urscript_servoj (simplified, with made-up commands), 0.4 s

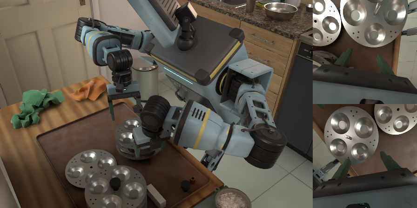R joints 145 22 -93 110 -76 74 23, 445 6 114, 11 24 -96, 91 -43 0, 88. L joints 130 49 -82 107 -71 90 -48, 482 189 94, -8 -25 -96, -95 31 0, 73. Torso joints 307. Base. Camera 911 746 796, -52 -62 -59, -77 64 0
right: servoj([2.5292, 0.3885, -1.6260, 1.9236, -1.3193, 1.2841, 0.4045])
right: rq_move(51)
left: servoj([2.2742, 0.8612, -1.4376, 1.8739, -1.2319, 1.5773, -0.8312])
left: rq_move(86)
set_torso([0.307])
set_base([0.000, 0.000, 0.0000])

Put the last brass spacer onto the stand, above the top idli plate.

right: servoj([2.4603, 0.2536, -1.6323, 1.5265, -1.3039, 1.3028, 0.0895])
right: rq_move(37)
left: servoj([2.2694, 1.0063, -1.4430, 2.0069, -1.2792, 1.5055, -0.5581])
left: rq_move(108)
set_base([0.000, 0.000, -0.0001])
